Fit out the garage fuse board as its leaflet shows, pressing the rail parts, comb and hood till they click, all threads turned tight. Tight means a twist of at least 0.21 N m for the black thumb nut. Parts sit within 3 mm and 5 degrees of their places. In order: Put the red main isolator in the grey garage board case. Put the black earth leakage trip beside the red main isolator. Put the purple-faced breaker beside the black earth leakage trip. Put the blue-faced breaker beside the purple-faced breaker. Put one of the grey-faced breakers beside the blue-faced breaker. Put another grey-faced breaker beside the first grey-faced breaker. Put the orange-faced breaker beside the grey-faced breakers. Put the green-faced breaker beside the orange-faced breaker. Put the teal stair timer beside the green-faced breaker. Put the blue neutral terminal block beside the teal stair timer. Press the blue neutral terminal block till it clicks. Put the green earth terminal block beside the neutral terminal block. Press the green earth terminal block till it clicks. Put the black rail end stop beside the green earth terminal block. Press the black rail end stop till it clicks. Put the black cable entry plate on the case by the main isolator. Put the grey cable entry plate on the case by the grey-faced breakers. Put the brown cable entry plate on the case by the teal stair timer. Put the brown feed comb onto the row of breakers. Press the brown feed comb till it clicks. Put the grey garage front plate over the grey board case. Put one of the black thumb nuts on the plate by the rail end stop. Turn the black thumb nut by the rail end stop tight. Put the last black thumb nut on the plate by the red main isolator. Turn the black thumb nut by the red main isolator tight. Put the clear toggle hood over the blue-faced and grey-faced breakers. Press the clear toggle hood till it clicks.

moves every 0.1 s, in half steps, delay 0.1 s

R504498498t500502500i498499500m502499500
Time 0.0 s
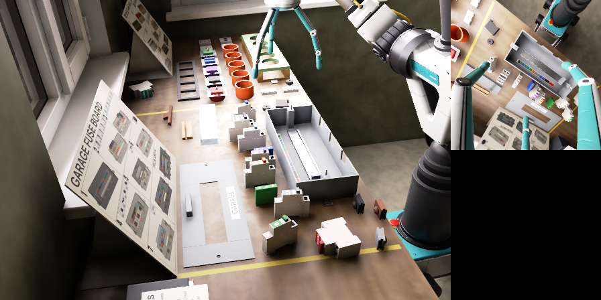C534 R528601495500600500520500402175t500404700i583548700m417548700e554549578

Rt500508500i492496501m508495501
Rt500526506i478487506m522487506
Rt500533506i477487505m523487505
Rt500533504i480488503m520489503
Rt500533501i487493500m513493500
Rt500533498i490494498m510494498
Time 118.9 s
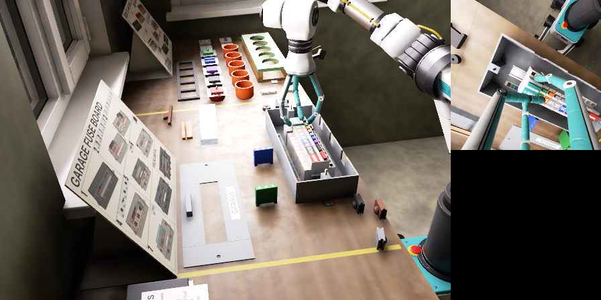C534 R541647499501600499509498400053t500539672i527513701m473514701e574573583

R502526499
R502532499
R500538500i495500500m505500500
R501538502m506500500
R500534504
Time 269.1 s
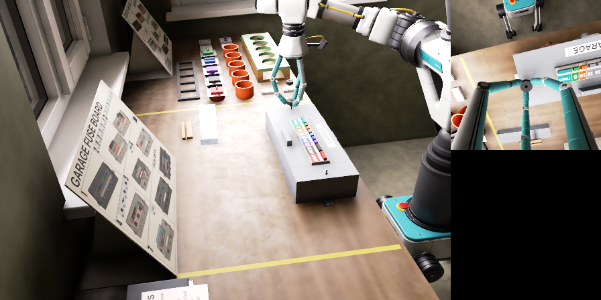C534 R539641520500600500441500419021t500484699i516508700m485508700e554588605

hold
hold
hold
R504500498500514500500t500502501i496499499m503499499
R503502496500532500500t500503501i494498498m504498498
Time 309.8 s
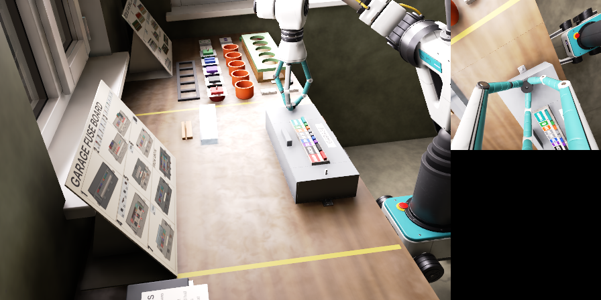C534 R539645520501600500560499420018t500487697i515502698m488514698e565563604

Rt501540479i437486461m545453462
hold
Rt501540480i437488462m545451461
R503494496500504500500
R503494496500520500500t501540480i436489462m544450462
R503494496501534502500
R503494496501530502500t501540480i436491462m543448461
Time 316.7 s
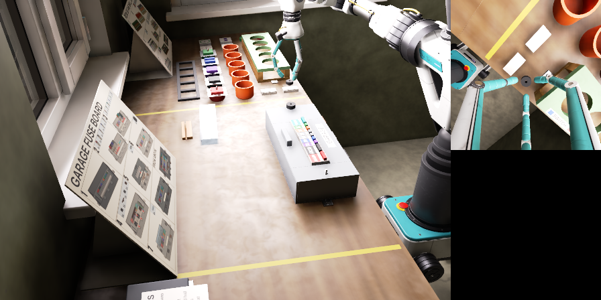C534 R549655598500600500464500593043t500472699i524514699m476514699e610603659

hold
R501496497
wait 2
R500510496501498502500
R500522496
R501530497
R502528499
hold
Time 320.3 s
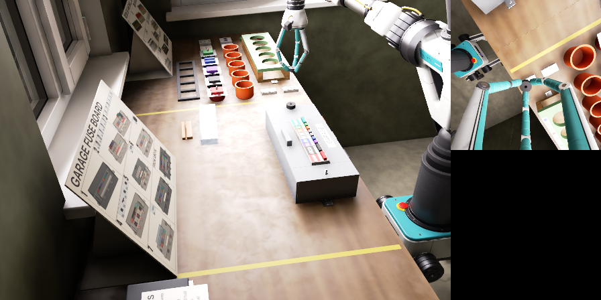C534 R548639572500600501434499575021t500483699i515508700m485509701e588586645

R500492371500450500500e418462422
R499492369499448498500e420464416
R499492369499448498500e424466412
R499490369498448501500e426476407
R499492369498450501500e431478402
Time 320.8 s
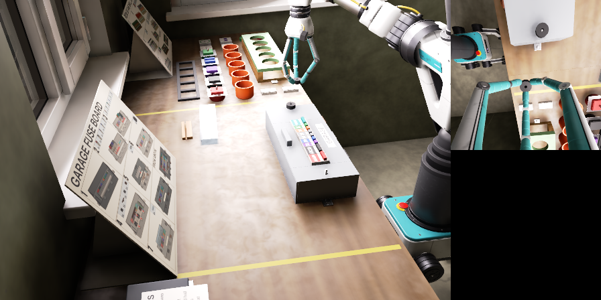C534 R548637543500600501410500543021t500483699i515508700m485509701e570577625

R498492370498450501500e437480397
R498492370498450501500
R498492370498448501500
R500492371498448501500
R500492371500450500500e460498384
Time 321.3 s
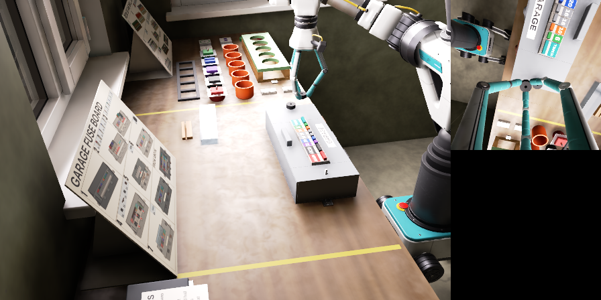C534 R547636517500600501400500509021t500483699i515508700m485509701e559573604

R499492369500450500500e468498382
R499490369498450501500e477496382
R499492369498448501500
R498492372498448501500
R498492372500450500500
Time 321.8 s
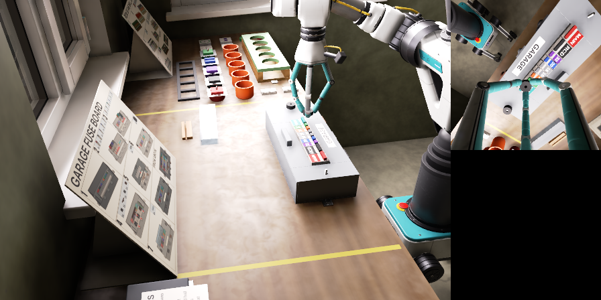C534 R547634488500600501405500470021t500483699i515508700m485509701e552572576

R499492369498450501500
R499492369498450501500e512508372
R500492371499448503500
R499492374499450503500
R499494378499452503500
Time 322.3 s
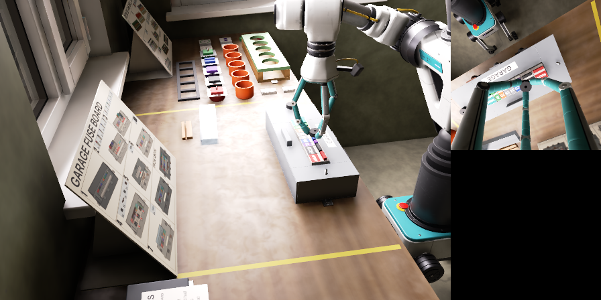C534 R546633459501600501424501435021t500483699i515508700m485509701e554574547

R499502396498460501500
R501510420498468501500
R501518451498480501500
R500520473499488503500
R501516488
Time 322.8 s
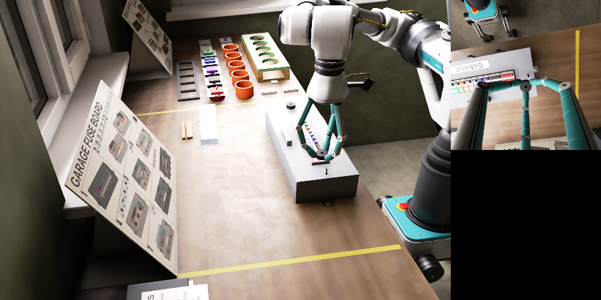C534 R546635438500600501447501415021t500483699i515508700m485509701e561578524

R503510496
hold
hold
hold
hold
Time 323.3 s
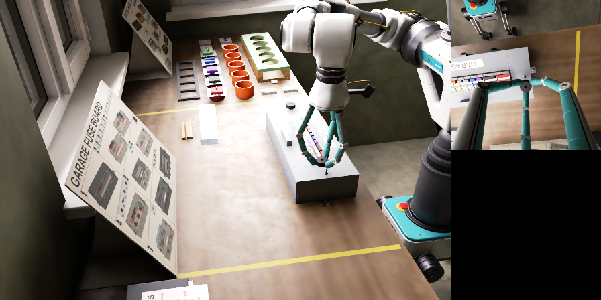C534 R546637437499600500448500415021t500483699i515508700m485509701e561579524

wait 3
R501498502
R502500504
hold
R503498501
hold
hold
R515502499
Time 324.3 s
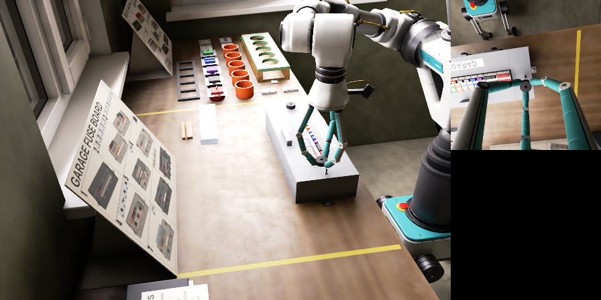C534 R545637437499600500448500415021t500483699i515508700m485509701e560579524

R525506501
R525508501
R513508500
R506508499
R503508501
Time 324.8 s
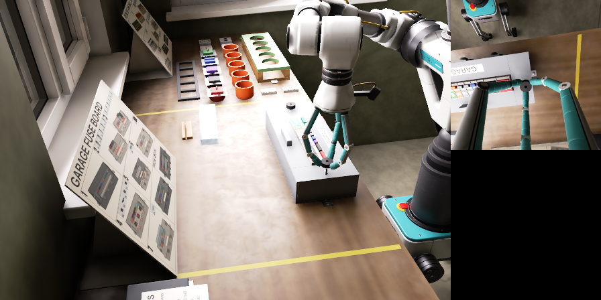C534 R549639437499600500448500415021t500483699i515508700m485509701e560579525

R503506501
R503506501
R502506499
R502506499
R502506499
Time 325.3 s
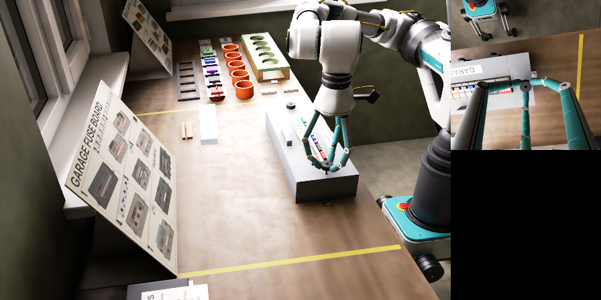C534 R549641437499600500448500415021t500483699i515508700m485508700e559580525

R502508499
hold
hold
R494494501t500503501i497501500m503499499
R487482502499500498500t500504501i496501500m505499498
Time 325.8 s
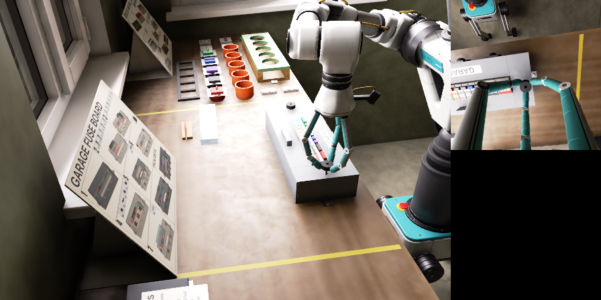C534 R549641437499600500448500415021t500483699i515508699m485508700e559580525

R485472501t500506501i495500500m507498497
R483472502t500508500i492499499m509496497
R491484500t500508498i490496497m512493496
R495492498t500508496i488493496m513490496
hold
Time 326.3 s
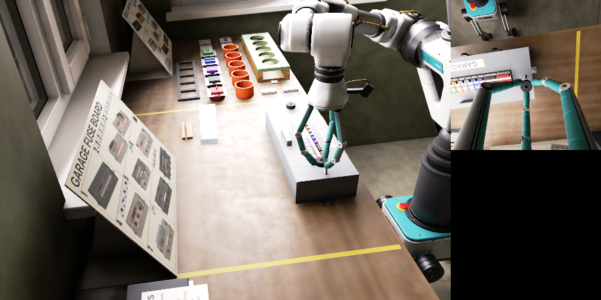C534 R545637437500600500448500415022t500485701i515510701m484510700e560579524

hold
Rt500501499i497496498m504496499
Rt500501498i496495497m507495498
R503500501t500503497i495494495m509494497
Rt500506497i493495495m512493496
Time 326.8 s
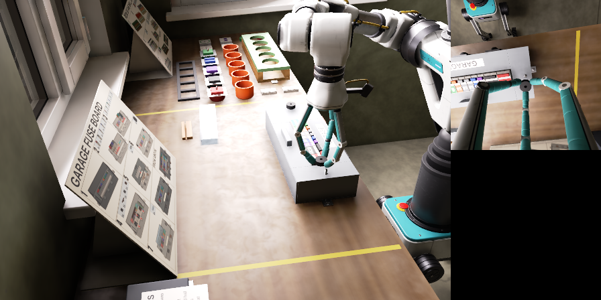C534 R545637437500600500448500415023t500482699i516507699m484508700e560579524

Rt500509498i490496496m513493496
Rt500511499i488497498m515493495
hold
R504498500
R514502498t500501499i497499500m502497499
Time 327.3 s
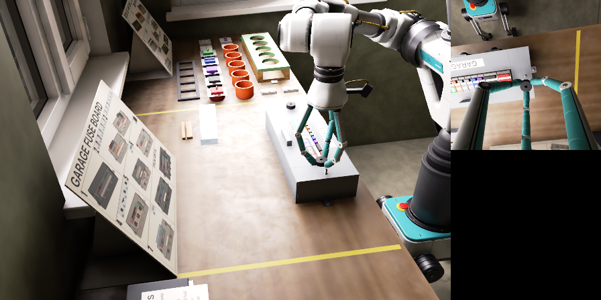C534 R545637437500600500448500415022t500484700i516508699m486510700e560579524

R523504498t500502499i494499500m502495499
R523508498i492498500m504493498
R513508498t500506498i490497498m507492496
R504510500t500508498i489495497m511492496
R502508499t500510497i490494495m515493494
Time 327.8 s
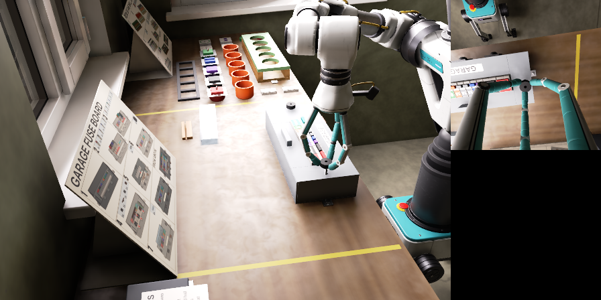C534 R548639437500600500448500415022t500483700i513509701m482507700e560579525

R503508501
R503506501
R503506501
R502506499
R502506499
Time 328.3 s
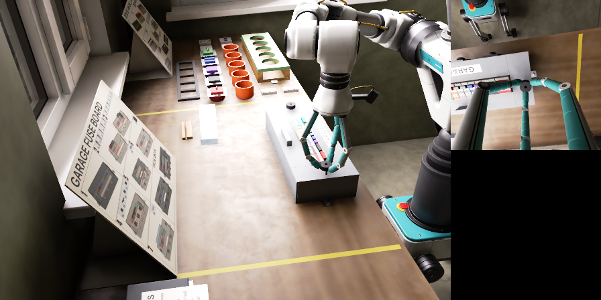C534 R548641437500600500448500415022t500483700i514509700m484508700e559580525

R502506499t500502500i499499500m504499500
R502506499t500503500i499498500m507499500
Rt500505500i497498500m510498500
Rt500507499i495497498m512497498
Rt500509498i492497497m514494496
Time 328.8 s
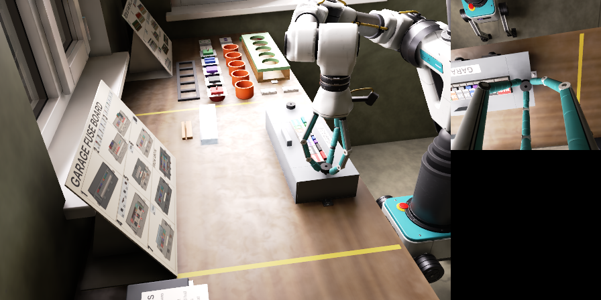C534 R548642437500600500448500415023t500483701i516508701m485510701e559581525

Rt500510497i489497496m514492494
R502500499500502500500t500511496i487498496m510492496
R502500499500514500500t500510496i485498495m509491496
R502502499500532500500i484498495m508490496
R501506497500572500500t500509496i484496495e503494501
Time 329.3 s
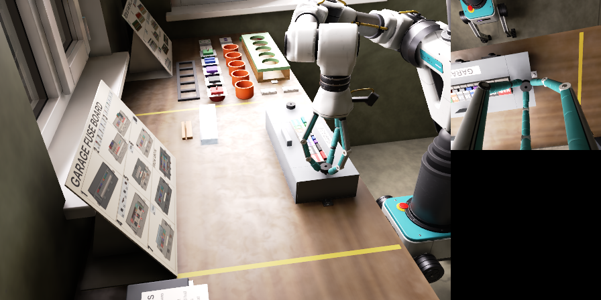C534 R549642437501600500441500419022t500484700i513510699m482508701e559581525

R500508500500608500500t500510496i486493495m512492495
R498506501501632502500i489490496m515494495
R499504503501640502500
R501504502500642500500
R501502502500642500500
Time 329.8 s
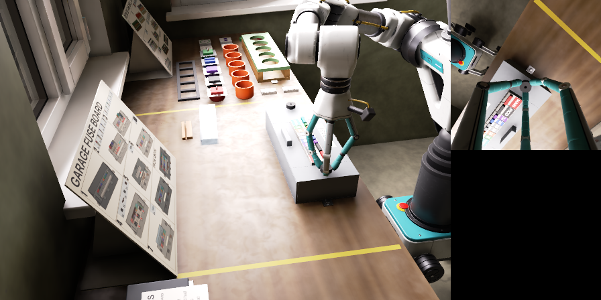C534 R549643437500600500400500500021t500484699i514508700m484509700e560578526

R503502501500642500500
R503502501500642500500e506484499
R503502501500642500500
R503502501500642500500
R504502500500642500500
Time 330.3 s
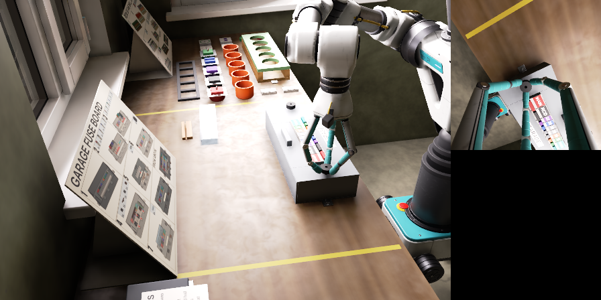C534 R548643437500600500453500588021t500484699i515507700m484509700e561574526

R504502500500642500500
R506502499500642500500e511480495
R506502499500642500500
R505502497500642500500
R505502497500642500500
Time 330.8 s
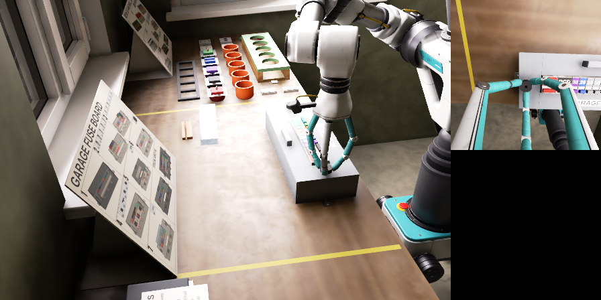C534 R548643437500600500547500588021t500484699i515507700m485509700e564570525

R505502497500642500500
R505502497500642500500
R505502496500642500500
R505502496500642500500e518480491
R503502496500642500500
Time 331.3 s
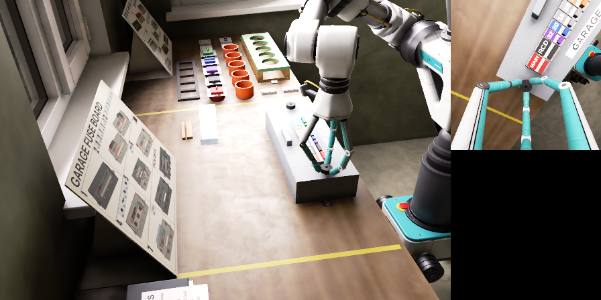C534 R548643437500600500599500489021t500483699i516507700m486509700e567565525

R503502496500642500500
R503502496500642500500e509492491
R503502496500642500500
R503502496500642500500
R501502497500634500500
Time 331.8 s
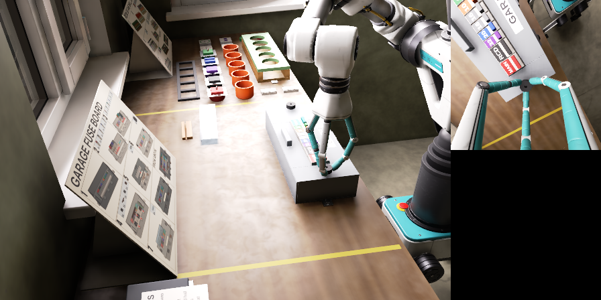C534 R549643437501600500546500411021t500483699i516506700m485509700e570561524

R501502497500594500500
R501502497502548499500
hold
hold
R501502497501502502500
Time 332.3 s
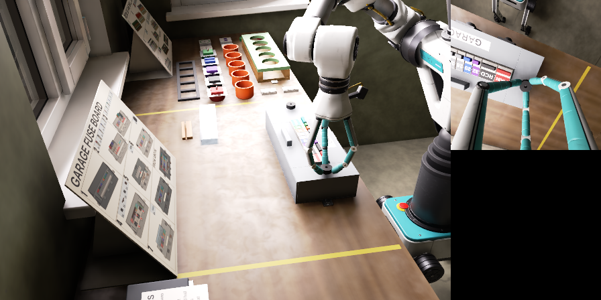C534 R549643437501600500496500400021t500483699i516506700m485509700e573559523

hold
hold
R501502497500496500500t500501501i498501500m501499500
R501502497500490500500t500501500i499500500
R501502497500476500500t500500499i501500500m500501500
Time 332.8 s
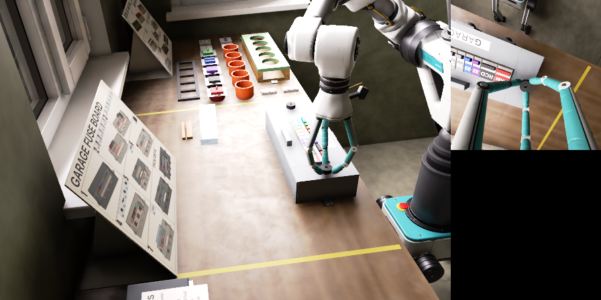C534 R549643437500600500496500400023t500482700i516507700m485509700e573558523

R501502497500456500500t500500499i501500500m499501500
R501502497500422500500t500499500i501501500m498501500
R502500499500392500500t500499500i502501500m498501500
R504498498500370500500t500496500i505503500m495503500
R504498500500364500500i503504500
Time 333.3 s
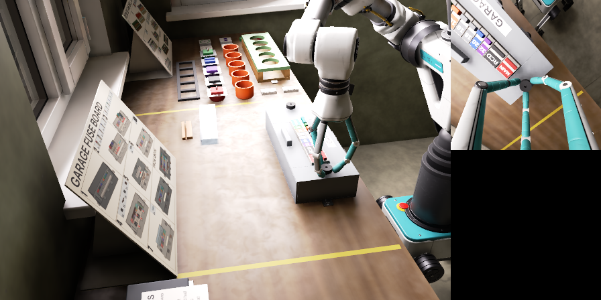C534 R548644437501600500547500412028t500479699i519508700m482510700e570561524

R504498500501362502500i502503499m498501499
R503498501501362502500t500501500i500502499
R503498501500360500500t500501500
R503498501500360500500
R503500501500362500500i499500500
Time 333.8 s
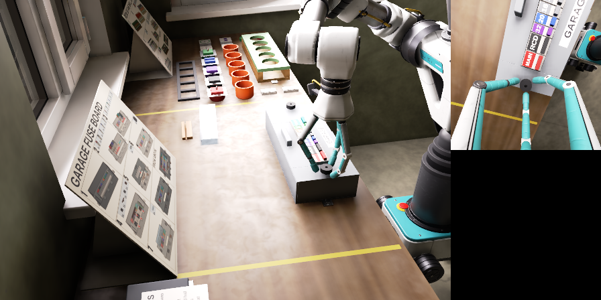C534 R549643437500600500600500499035t500477699i521512699m480512699e566567525

R503500501500362500500e487522500
R503498501500362500500
R503498501500360500500
R503498501501360502500
R502498499501360502500
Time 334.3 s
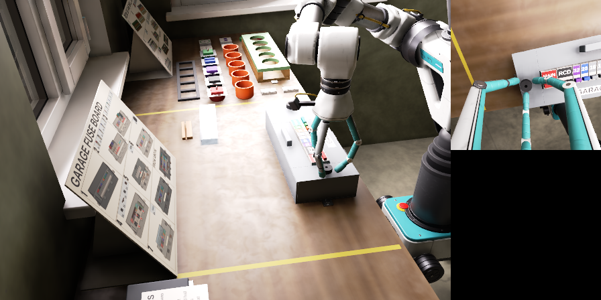C534 R549644437500600500548500587034t500477699i520512699m480512699e563571526

R502498499500362500500
R500498500500362500500
R501500502500362500500
R500498500500362500500e492518497
R503498501500360500500
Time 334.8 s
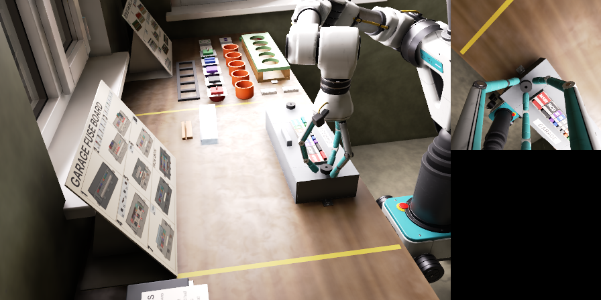C534 R548644437499600500438500578034t500477699i520512699m480512699e560577526

R500498500500360500500
R500498500500360500500
R502498499500362500500
R502498499500362500500
R504498498500362500500
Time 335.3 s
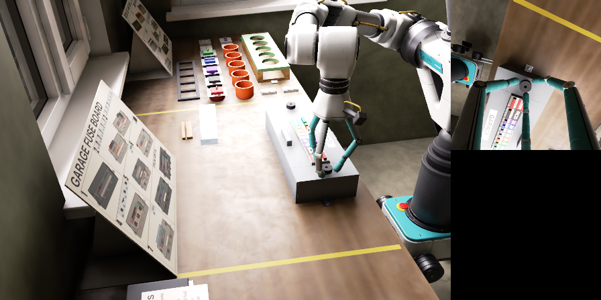C534 R548644437500600499400500493034t500477699i520512699m480512699e559580526

R502498499500362500500e498512496
R502498499500368500500
R502500499501408502500
R502500499501454502500
hold
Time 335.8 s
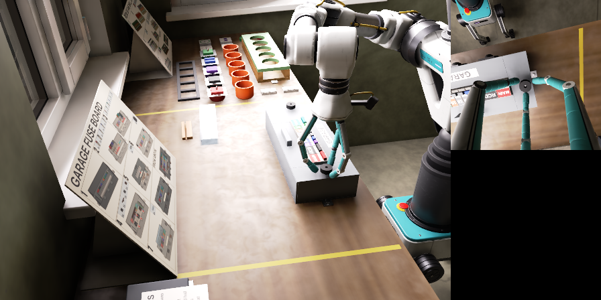C534 R548644437500600500446500416034t500477699i520512699m480512699e558582525

hold
R503498501500500500500
R502498499t500503500i498499500m502499500
R502498499500504500500t500505500i496498500m504498500
R502498499500510500500t500505500
R503498501500522500500t500499500i496498500m504498500
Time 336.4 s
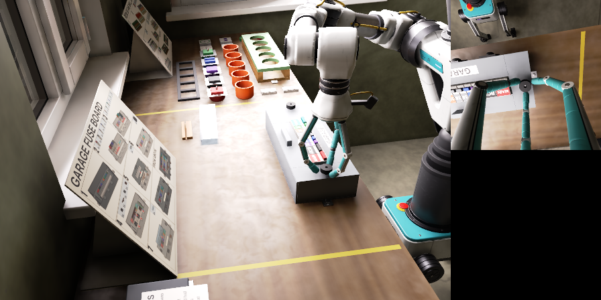C534 R548644437500600500446500416028t500479700i518510699m482511699e558582525

R502498499500538500500t500499500i496498500m504497500
R502498499500574500500t500505499i495497499m504497499
R503498501500608500500t500515495i485492494m514492494
R504498503500630500500t500517494i482490492m518489492
R504498503500636500500t500518494i479489491m520486491
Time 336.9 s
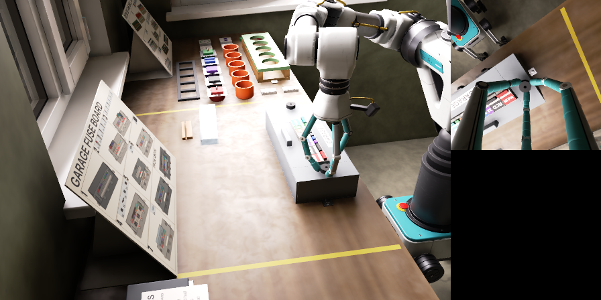C534 R548644437500600500411500453021t500482699i514508699m487510699e558581525

R503498501500638500500t500518494i477487490m520483490
R504498500500640500500t500518494i476487490m520482490e506484499
R504496500500640500500t500520493i474486488m522481488
R504496500500640500500m523480488
R504496500500638500500t500523492i471484486m526478487
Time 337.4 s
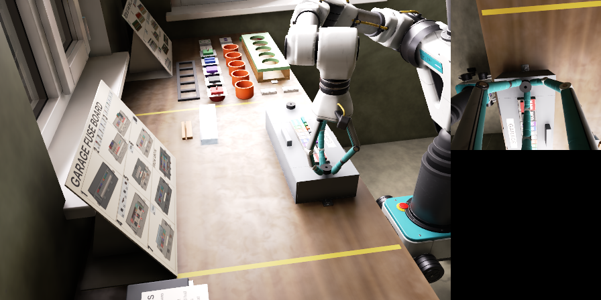C534 R548644437500600500423500564020t500483698i514508699m488511698e560577526

R504498500500638500500t500525490i468482484m529477484
R505498497501640502500m528477484
R505496497501640502500
R505496497501640502500e513482494
R505496497498640501500
